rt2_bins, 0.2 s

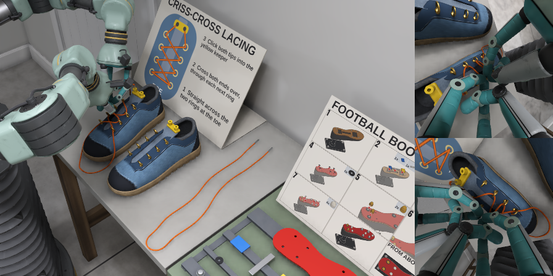R 489 36 127, 27 42 -87, -65 -59 -48, 8, tips 0 24 112, 5 2 144, -6 1 143. L 501 51 127, -27 -48 -83, -72 -48 51, 10, tips 0 -28 102, 5 -1 145, -4 -2 145. Base. Camera 423 -1027 1000, 22 68 -70, 95 -31 0

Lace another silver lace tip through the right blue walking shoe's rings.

0 128 128 128 128 128 128 216 128 128 128 128 128 128 129 127 127 128 128 128 128 128 128 220 128 128 128 128 128 128 128 128 128 128 128 128
